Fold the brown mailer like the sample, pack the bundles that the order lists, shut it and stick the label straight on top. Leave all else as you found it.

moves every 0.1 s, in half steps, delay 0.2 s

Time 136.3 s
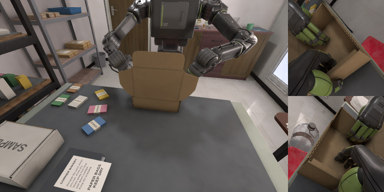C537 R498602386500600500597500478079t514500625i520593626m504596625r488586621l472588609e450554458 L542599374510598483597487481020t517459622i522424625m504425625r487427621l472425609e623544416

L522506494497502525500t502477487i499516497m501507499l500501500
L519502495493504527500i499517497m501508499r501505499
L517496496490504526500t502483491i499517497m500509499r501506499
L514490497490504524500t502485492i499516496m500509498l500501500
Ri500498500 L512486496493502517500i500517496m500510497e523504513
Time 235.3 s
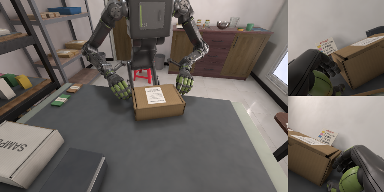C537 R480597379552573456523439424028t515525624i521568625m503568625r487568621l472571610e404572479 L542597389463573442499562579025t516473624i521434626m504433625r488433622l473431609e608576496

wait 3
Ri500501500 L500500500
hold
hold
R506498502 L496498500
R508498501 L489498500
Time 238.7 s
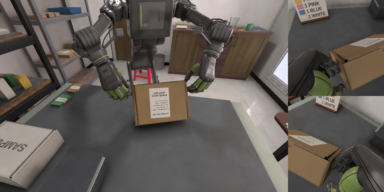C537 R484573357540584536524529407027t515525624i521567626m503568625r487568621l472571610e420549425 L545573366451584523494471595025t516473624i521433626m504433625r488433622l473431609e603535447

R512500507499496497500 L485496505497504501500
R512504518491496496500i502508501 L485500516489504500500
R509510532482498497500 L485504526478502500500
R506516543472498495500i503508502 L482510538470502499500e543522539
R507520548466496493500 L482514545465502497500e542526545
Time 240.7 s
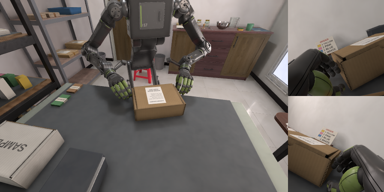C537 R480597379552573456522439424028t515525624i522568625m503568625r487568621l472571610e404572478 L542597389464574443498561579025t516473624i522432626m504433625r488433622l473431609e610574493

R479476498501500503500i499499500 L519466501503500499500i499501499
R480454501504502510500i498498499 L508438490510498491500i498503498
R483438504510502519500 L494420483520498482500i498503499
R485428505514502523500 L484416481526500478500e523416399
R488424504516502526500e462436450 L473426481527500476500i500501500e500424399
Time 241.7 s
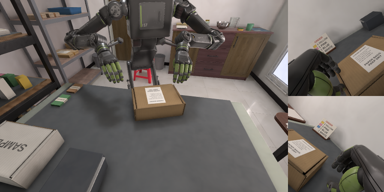C537 R471570380526591468535461415028t515525624i521569625m503568625r487568621l472571610e390549462 L532576383490594469511532594025t516473624i521434625m504433625r488433622l473431609e607551458

L477534499507500494500
L497536503
L501526503
L502520501
L502514501t499500501
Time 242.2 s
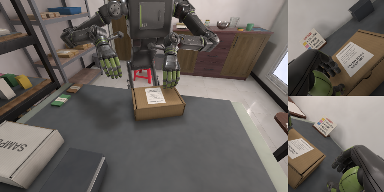C537 R470568381523593471536464414028t515525624i521569625m503568625r487568621l472571610e389547460 L525584382497597476513524596024t516473624i521434625m504433625r488433622l473431609e598553453

hold
hold
L503510499t500502501
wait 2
Lt500503501
R501498498
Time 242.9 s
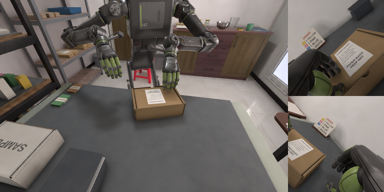C537 R470568381523593471536464414028t515525624i521569625m503568625r487568621l472571610e389547460 L525585382497597476513524596023t515471624i521434625m504433625r488433622l473431609e598553454

R501500496
hold
Lt500504500
hold
Lt501504500
R502496501t500487500i500513500m501513500r500512500l500513500 L502500501t501517500i500489500m500489500r500489500l500489500
R502494501t500482500i500518500m501517500r500517500l501515500 L504482501t501526500i500482500m500485500r500486500l500485500e503486493
R502490501m500515500r500516500 L510460506t501529499m500485500
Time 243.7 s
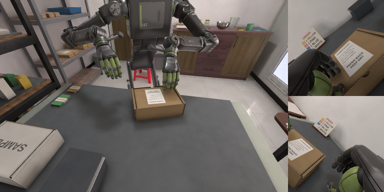C537 R470568381523593471536464414029t515525624i521569625m503569625r487569622l472572610e389547460 L525585382497597476513524596024t515472624i521433626m504433625r488433622l473431609e598553453

R501490503r500508500 L526444515t500521499r500491500
R502488505l499503500 L543440522t499501500l500496500
R503490503 L553450528t499492501
R502490501 L557454529t499490501
R500492500 L558458528t500494500
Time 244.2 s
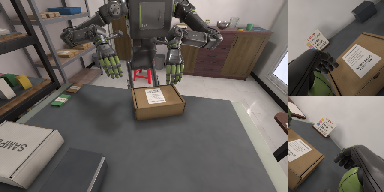C537 R470567380524593471536464414064t515507624i521586625m504586625r487587622l473588609e389546460 L531574385497597476512525596068t515499624i521416625m504416625r488416622l473414609e606548455

R499490502 L550462525t500497500e544474524
R501490503l500501500 L537472519e532476517
R501492503 L523482513
hold
hold
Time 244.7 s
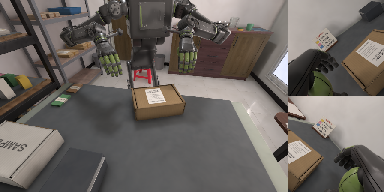C537 R470565380524593471536464414064t515507624i521586625m504586625r487587622l472589609e389545459 L544565391497597476512524596060t515491624i521416625m504416625r488415622l473414609e616542461

hold
hold
hold
R502496505
R501496507
hold
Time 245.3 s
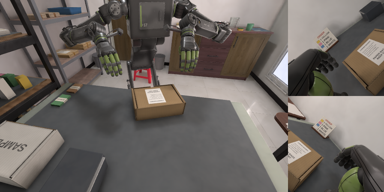C537 R470565380524593471536464414064t515507624i521586625m504586625r487587622l472589609e389545459 L544565391497597476512524596060t515491624i521416625m504416625r488415622l473414609e616542461

R501498503
hold
hold
hold
hold
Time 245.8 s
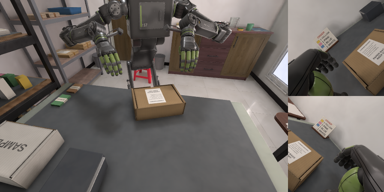C537 R470565381523593471536464414064t515507624i521586625m504586625r487587622l472589609e389545459 L544565391497597476512524596060t515491624i521416625m504416625r488415622l473414609e616542461

hold
hold
hold
hold
hold
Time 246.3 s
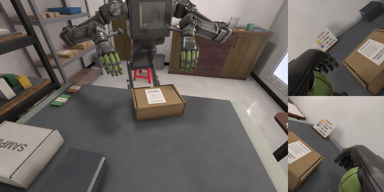C537 R470565381523593471536464414064t515507624i521586625m504586625r487587622l472589609e389545459 L544565391497597476512524596060t515491624i521416625m504416625r488415622l473414609e616542461

done
